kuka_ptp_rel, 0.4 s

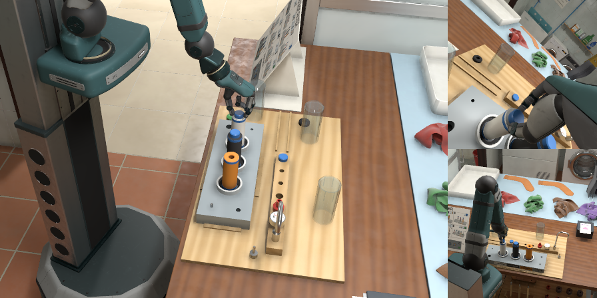R joints -13 25 139 -21 0, 467 107 171, -1 0 -100, 98 22 -1, 12, tips 15 27 124, 15 65 125, 7 44 63. Torso joints 776. Base. Camera 923 -1009 1096, -31 68 -66, 90 43 3

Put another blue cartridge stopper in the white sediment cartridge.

PTP_REL {A1 0.05, A2 -3.19, A3 -0.72, A4 3.88, A5 -0.04}
GRIP(23.7)
SET_thumb({thumb_x -0.6, thumb_y -18.5, thumb_z 1.7})
SET_index({index_x -1.1, index_y 19.0, index_z 2.1})
SET_middle({middle_x 0.0, middle_y -0.5, middle_z 2.5})
